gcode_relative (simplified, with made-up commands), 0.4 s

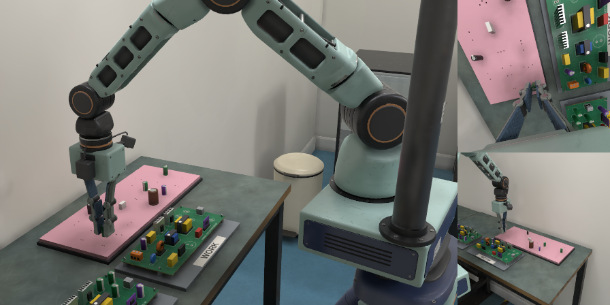R 512 239 48, 1 1 -100, -99 -15 -1, 12. Base. Camera -236 931 630, 49 -78 -39, -85 -53 0

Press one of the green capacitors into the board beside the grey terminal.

G91 G1 X-45.0 Y-74.3 Z24.7 A0.0 B0.0 C0.0 S0.0
